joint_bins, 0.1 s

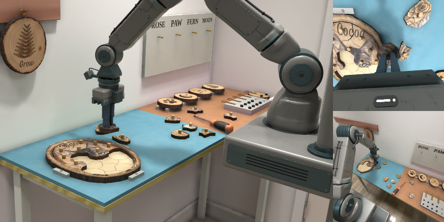R joints -22 48 -4 91 4 41 12, 596 187 858, 0 0 -100, 7 -100 0, 9. Torso joints 545. Base. Camera -277 1208 1331, 51 -80 -30, -83 -55 6

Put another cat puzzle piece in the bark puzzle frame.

121 130 129 124 126 130 127 1 128 128 128 128
